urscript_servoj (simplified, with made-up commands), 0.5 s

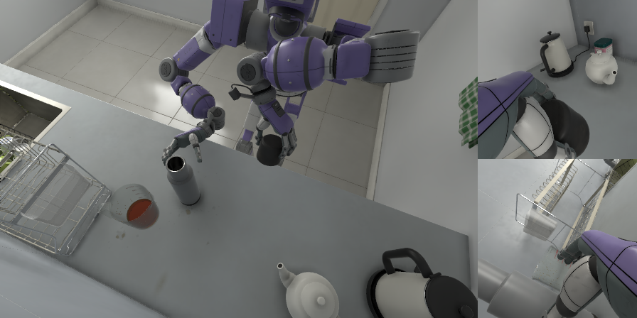R joints 51 49 -64 125 128 80 4, 524 -177 126, 92 39 6, 39 -92 0, 96, tips 15 -10 124, 21 104 125, 4 105 126, -12 107 122. L joints 158 17 -111 119 98 -105 172, 440 88 244, 29 2 -96, -22 -97 -9, 65, tips 15 -7 124, 21 -86 125, 5 -88 125, -12 -82 122. Torso joints 407. Camera 814 129 835, -45 -16 -88, -38 92 2
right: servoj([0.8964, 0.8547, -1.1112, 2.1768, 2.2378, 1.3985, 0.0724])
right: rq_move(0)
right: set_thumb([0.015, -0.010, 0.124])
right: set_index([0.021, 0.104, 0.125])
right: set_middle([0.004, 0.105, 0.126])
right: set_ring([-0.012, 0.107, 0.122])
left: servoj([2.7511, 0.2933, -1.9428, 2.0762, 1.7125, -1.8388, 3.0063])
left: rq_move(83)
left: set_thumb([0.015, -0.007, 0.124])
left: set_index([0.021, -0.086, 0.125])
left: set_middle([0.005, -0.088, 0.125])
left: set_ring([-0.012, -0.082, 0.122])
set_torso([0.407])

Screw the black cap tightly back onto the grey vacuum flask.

right: servoj([0.8973, 0.8066, -1.1183, 2.1654, 2.2103, 1.4117, 0.0562])
right: set_thumb([0.015, -0.012, 0.123])
right: set_index([0.021, 0.106, 0.124])
right: set_middle([0.004, 0.106, 0.125])
right: set_ring([-0.012, 0.107, 0.121])
left: rq_move(124)
left: set_thumb([0.022, -0.069, 0.101])
left: set_index([0.020, -0.048, 0.116])
left: set_middle([0.005, -0.067, 0.120])
left: set_ring([-0.010, -0.073, 0.120])
